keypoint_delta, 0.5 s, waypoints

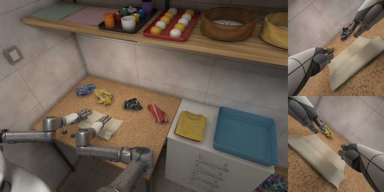R -335 950 658, 5 98 19, 26 -20 94, 38, tips 30 104 102, 29 152 109, 5 165 110, -19 156 106. L -478 950 722, 11 98 17, -53 20 -82, 38, tips 30 -105 101, 28 -152 109, 5 -166 110, -19 -156 105. Base. Camera 1806, -4 69 72, 100 5 0

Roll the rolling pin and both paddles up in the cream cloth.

R497533492509498530505489519t500500500i500503495m500500500r500500500 L497532494510501517512487523t499500500i500498497m500499499r500500500 B500500500
